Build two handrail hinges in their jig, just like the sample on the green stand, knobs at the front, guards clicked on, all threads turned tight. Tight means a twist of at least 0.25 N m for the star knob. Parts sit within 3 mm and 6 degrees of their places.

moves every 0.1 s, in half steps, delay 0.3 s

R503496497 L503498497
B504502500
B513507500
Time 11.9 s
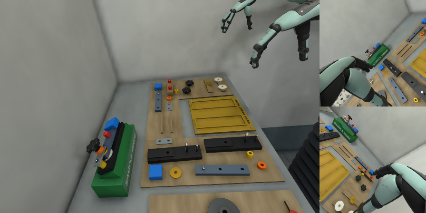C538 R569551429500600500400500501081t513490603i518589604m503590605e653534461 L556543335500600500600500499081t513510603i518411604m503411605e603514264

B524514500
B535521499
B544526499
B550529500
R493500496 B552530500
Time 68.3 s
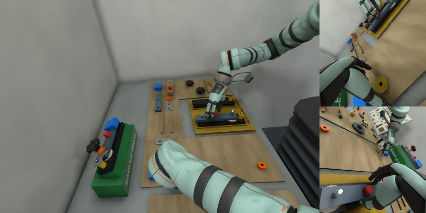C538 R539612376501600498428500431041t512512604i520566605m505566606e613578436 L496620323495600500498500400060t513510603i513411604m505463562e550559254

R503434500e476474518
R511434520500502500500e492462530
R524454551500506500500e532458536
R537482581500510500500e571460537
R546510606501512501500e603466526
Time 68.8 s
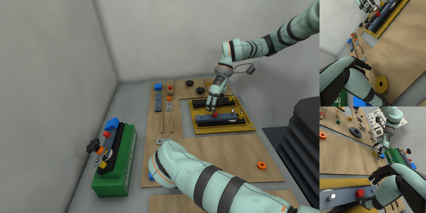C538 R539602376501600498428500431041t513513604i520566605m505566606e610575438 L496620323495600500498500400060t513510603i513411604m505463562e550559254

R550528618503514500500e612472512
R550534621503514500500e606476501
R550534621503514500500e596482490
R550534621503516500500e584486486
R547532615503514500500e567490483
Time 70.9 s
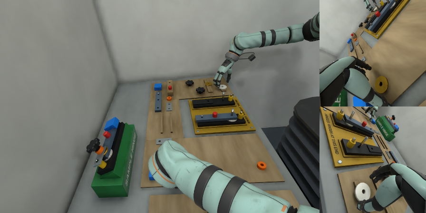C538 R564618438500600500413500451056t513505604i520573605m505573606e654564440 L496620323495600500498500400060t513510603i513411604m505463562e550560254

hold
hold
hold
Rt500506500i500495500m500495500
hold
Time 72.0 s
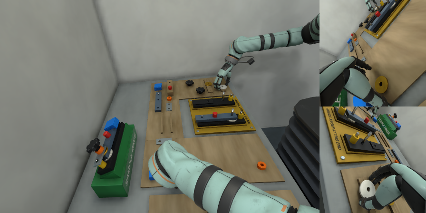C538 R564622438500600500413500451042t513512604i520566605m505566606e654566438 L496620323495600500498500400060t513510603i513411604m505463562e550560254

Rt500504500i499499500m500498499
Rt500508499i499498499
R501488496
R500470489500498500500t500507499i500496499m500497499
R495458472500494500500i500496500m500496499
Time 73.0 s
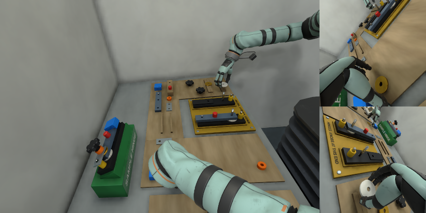C538 R562613430500600501416500446037t513514604i520563605m505563605e653562441 L496620323495600500498500400060t513510603i513411604m505463562e550560254

R480474422499482501500
R492512457497490500500
R499526482
R502514493
hold
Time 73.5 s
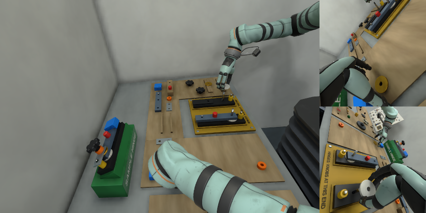C538 R556602406500600501428501431037t513514604i520563605m505563605e641559447 L496620323495600500498500400060t513510603i513411604m505463562e550559255

hold
hold
R501498501499500499500
R501498504497500497500
R503500503
R503502500
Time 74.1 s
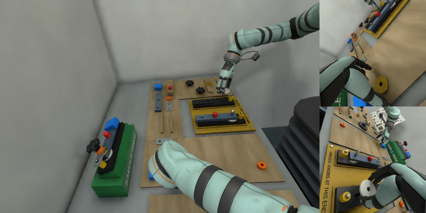C538 R556606405500600500428500430037t513514604i520563605m505563605e640562446 L496620323495600500498500400060t513510603i513411604m505463562e550559255

R497504497
R494506497
R499504499
R504504499
hold
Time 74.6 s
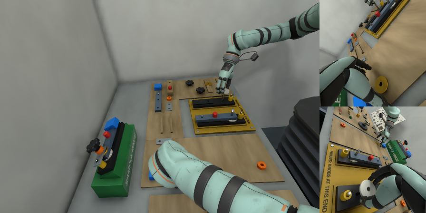C538 R555607406501600498428500430037t513514604i520563605m505563605e639562446 L496620323495600500498500400060t513510603i513411604m505463562e550559255

hold
hold
R503512497
R501530499
R501536499
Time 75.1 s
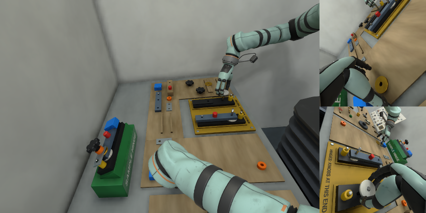C538 R555608406501600498428500430037t513514604i520563605m505563605e639563445 L496620323495600500498500400060t513510603i513411604m505463562e550559255

R503534497e500526483
R501522499e499520487
R501510499e499510493
Re497504497
hold
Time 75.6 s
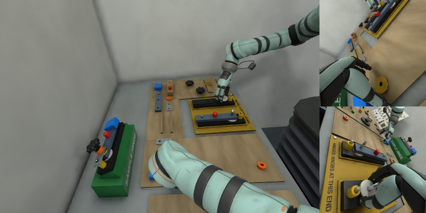C538 R555617406501600498428500430037t513514604i520563605m505563605e640568442 L496620323495600500498500400060t513510603i513411604m505463562e550559255

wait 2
R501498499t500503500i500498500m500498500
Rt500501500i500499500m500499500
Rt500499500i500501500m500501500
Rt500498500i500502500m500502500
Rt500498500i500503500m500503500
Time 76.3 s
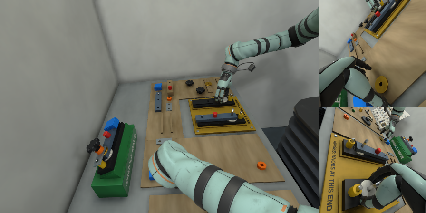C538 R555618406501600498428500430037t513514604i520563605m505563605e640569441 L496620323495600500498500400060t513510603i513411604m505463562e550559254

Rt500497500i500503500m500503500
Rt500496500i500506500m500506500
hold
hold
hold
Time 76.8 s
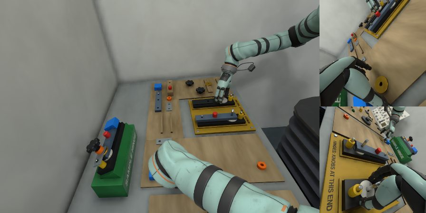C538 R555618406501600498428500430043t513511604i520566606m505566606e640569441 L496620323495600500498500400060t513510603i513411604m505463562e550559254

R503490497
R503480497
R494470500500502500500
R483464503500506500500
R457470508500514500500
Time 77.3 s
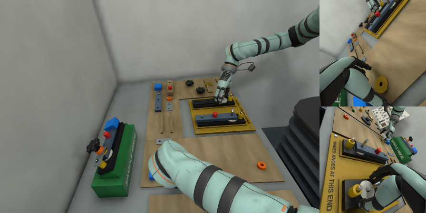C538 R555617406501600498428500430050t513508604i520571606m505571605e640569442 L496620323495600500498500400060t513510603i513411604m505463562e550559254

R423484513500522500500e436516500
R396496519501530501500e417530489
R377500522501538501500e401532481
R368500522501542501500e393530473
R365500524503542503500e390526464
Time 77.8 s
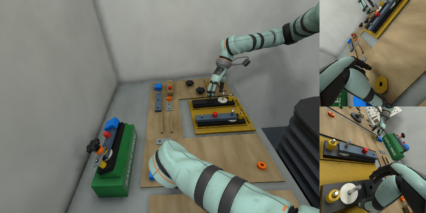C538 R545611408501600498422500438051t513508604i520571606m505571605e631568444 L496620323495600500498500400060t513510603i513411604m505463562e550559255

R365500524503542503500e388518455
R365500524503542503500e384510448
R371500522503540503500
R385500519504536501500
R413504514504528501500
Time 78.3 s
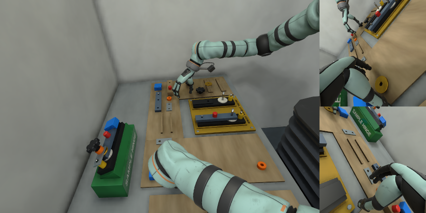C538 R509612415501600498404501471051t513508604i520571606m505571605e603574437 L496620323495600500498500400060t513510603i513411604m505463562e550559254

R446512507503518503500
R474512502503510503500
R494506500
hold
hold
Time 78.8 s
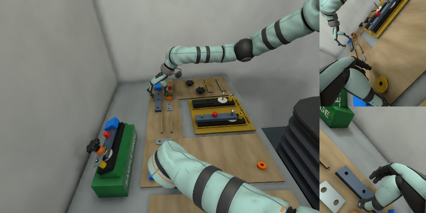C538 R482615421501600499400501499051t513508604i520571606m505571605e579572424 L496620323495600500498500400060t513510603i513411604m505463562e550559254

hold
R501506499
R501516499
R501520499
R501522499
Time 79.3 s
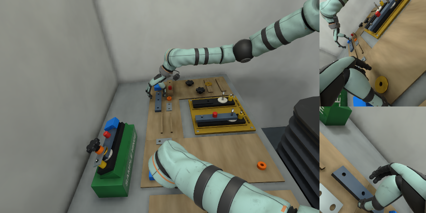C538 R481616421500600500400500501051t513508604i520571606m505571605e578572423 L496620323495600500498500400060t513510603i513411604m505463562e550559254

R501518499
R501512499
hold
R503498497
hold
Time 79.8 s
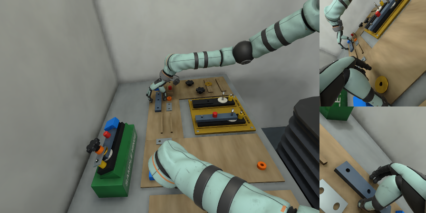C538 R480622421500600500400500501051t513508604i520571606m505571605e577573421 L496620323495600500498500400060t513510603i513411604m505463562e550559254

hold
Rt500504500i500498500m500497500 Lt500498501i500507501
Rt500506500i500496500m500495500 Lt500492501i500513495
Ri500495500m500495500 Lt500490498i500515489
Rt500505500i500495500m500495500 Lt500488494i500512487
Rt500504500i500495500m500495500 Li500503494
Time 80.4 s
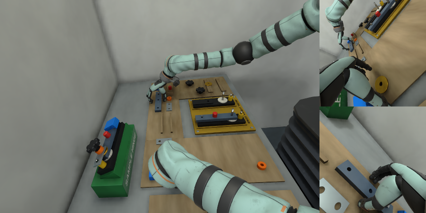C538 R480623421500600500400500501048t513510604i520570606m505569606e577573421 L496620323495600500498500400057t513510604i513416605m505463562e550559254

Rt500504500i500495500m500495500 Li500502496
Rt500504500i500494500m500494500 Lt501500490
Rt499504500i500494500m500494500 Lt500499488i500501499
Rt499499500i500494500m500494500
Ri500494500m500499500 Lt500497495
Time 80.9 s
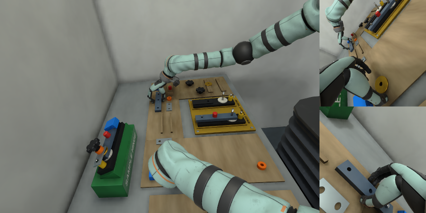C538 R480623421500600500400500501033t513516605i520563606m505561606e577573421 L496620323495600500498500400034t513494602i513431592m505463562e550559254

Rt500501500i500498500m500499500 Lt500499501i500502500
Rt501514498i499496499m500495498 Lt500494500i501508498m500500498
Rt502524494i498492497m500490496 Lt500498499i500501500m499500500
Rt503529490i498488496m500487494 Lt500499497i500498500m500500501
R503494497 Lm500500501
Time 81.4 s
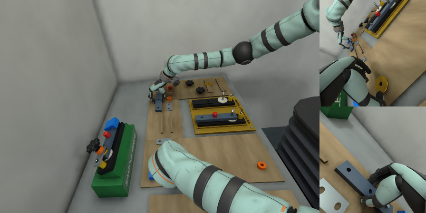C538 R480623421500600500400500501028t513516605i520556606m505557606e577573421 L496620323495600500498500400031t513491593i513432592m505463562e550559254

R503486497t503527490i498486495m499485494 L503498497
R501472499 L503500497
R504448499500498500500
R513430496500492500500 L503498497
R538436488500474500500 L503498497
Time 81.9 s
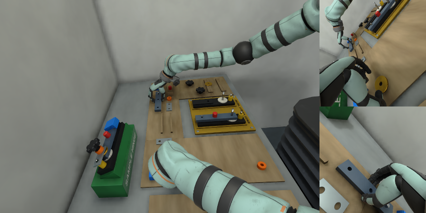C538 R481622421500600500400500501024t513520604i520556605m505556605e577573421 L496621323495600500498500400029t513490591i513432591m505463563e550559254

R565450481500452500500
R594466476500432500500 L504498499
R612474472499418499500 L503500500499498501500
R618476470499410499500t501528490i499486496m500486494
R619476468499408499500e553488535 L503498497
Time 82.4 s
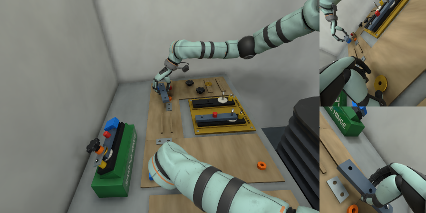C538 R491608418500600501403500475024t514519604i519556605m505556605e584571429 L496621323495600500498500400029t513490591i513432591m505463563e550560255

R621476467499408499500e546486528 L501500496
R619478468500410497500e538478528 L501502496
R607480472500418497500e528476523 L503510497
R591488476497432497500 L504520499
R561506483497452497500 L503520500
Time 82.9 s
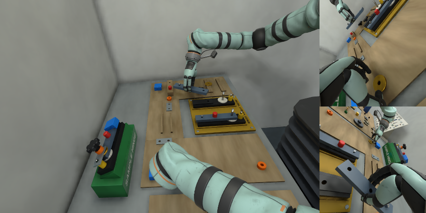C538 R522602410498600501454500411024t513519604i520556605m506556605e602568441 L496622322495600500499500400029t513490591i513432591m505463563e550560255

R534522489500472497500 L503516500
R517516495
R507504496499498499500
hold
Lt500501500
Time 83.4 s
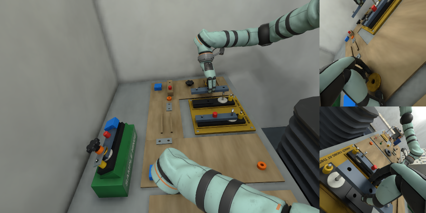C538 R540604405499600501499501400024t513519604i520556605m506556605e608565444 L496627323495600500499500400029t513490591i513432591m505463563e551562257

Li500499501
R501498501 Li499499501
R501500501
R501502499 Li499498501
R501502499501502501500
R500502497
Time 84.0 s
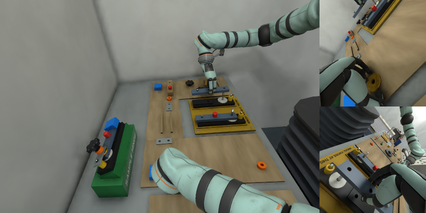C538 R540605406500600500499500400024t513519604i520556605m506556605e608566444 L496627323495600500499500400029t513490591i513432591m505463563e551562257

R501504496
R501504499
R501502499
Li499498501
hold
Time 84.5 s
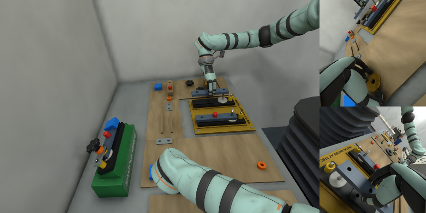C538 R540607405499600500498500400024t513519604i520556605m506556605e608567444 L496627323495600500499500400030t513490591i513432591m505463563e551562257

R501496499 Lt499501500
Li499497501
R501500499
R501512499
R501526499
R501532499t503528490i498487496
R501532499 Lt501500500
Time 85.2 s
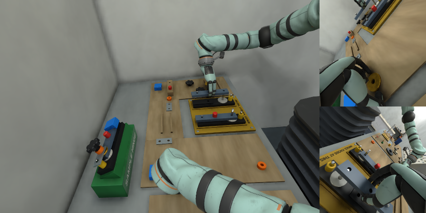C538 R540608406499600500498500400024t513519604i520556605m506556605e609567443 L496627323495600500499500400030t512490591i513431591m505463563e551562257

R501522499
R501510496
hold
R501496499
hold
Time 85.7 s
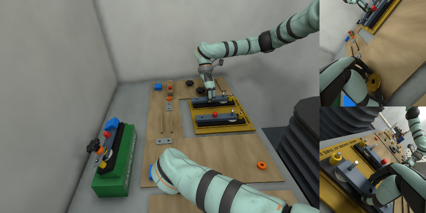C538 R540616406499600500498500400024t513519604i520556605m506556605e609572440 L496627323495600500499500400031t512490591i513431591m505463563e551562257

Lt501499500
R501496499 Lt501497500i500502501
Lt501495500i501505501
Lt501494500i501505500
L501502496i500505500
Lt500497500i500505500
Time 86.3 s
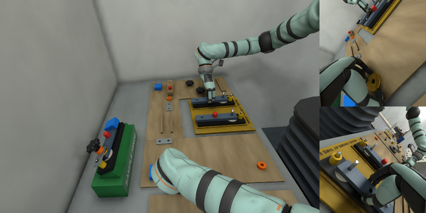C538 R540617406499600500498500400024t513519604i520556605m506556605e609572440 L496627323495600500499500400030t513490591i513431591m505463563e551562257

Li501505501
hold
Lt499502500i500501500
Lt500500499i500502499m500500499
Lt500498499i500503499m500500497
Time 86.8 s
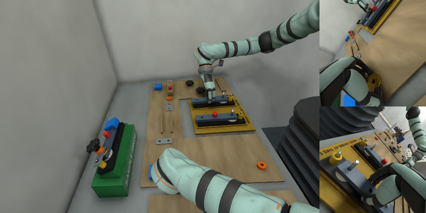C538 R540617406499600500498500400024t513519604i520556605m506556605e609572440 L496627323495600500499500400021t514484591i514437591m505463563e551562258

Lt501497499
Lt501496499i501504500m500500497
Lm500500497
Li500504500
Lm500500498
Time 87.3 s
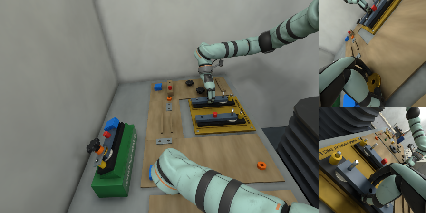C538 R540617406499600500498500400024t513519604i520556605m506556605e609572440 L496627323495600500499500400021t513484590i514438590m505463560e551562258

Rt502521494i499490497m499489496
Rt501507499i500497499m499496499 Lt500495499i501505499m500500498
Rt500499500i500501500m500501500
Rt500499500i500501500 Li501506499m500500498
Rt500499500i500502500m500502500
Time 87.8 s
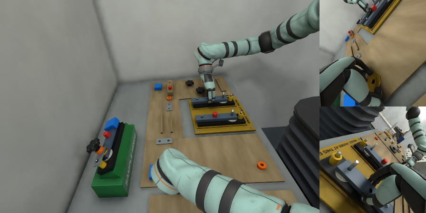C538 R540617406499600500498500400024t513519604i520556605m506556605e609572440 L496627323495600500499500400020t514484590i514438591m505463557e551562258

Rt500499500i500502500m500502500 Lm500499498
R501498499t500496500i500505500m500506500
Rt500495500i500507500m500507500
Rt500497500
hold
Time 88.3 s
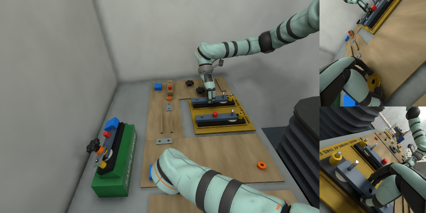C538 R540617406499600500498500400031t513516605i520559605m506559606e609572440 L496627323495600500499500400021t514484590i514438591m505463554e551562258

Rt500501500
hold
R501494499 L503498497
R501486499 L503494497
R501476499 L503488497
R494466503499504501500e494492506 L503478500
R483462511499512501500 L508470506
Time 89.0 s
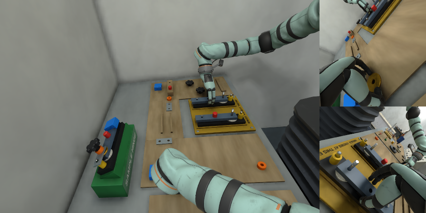C538 R540617406499600500498500400040t513513605i521565605m506565606e609572440 L496627323495600500499500400021t514484591i514438591m505462553e551562258

R463472528500528500500 L525472517
R443484544500542500500 L543476533501500499500
R421490562500556500500 L565476556
R405488572500568500500 L583472575500502497500
R398488576500572500500 L593468582500502497500e491486517
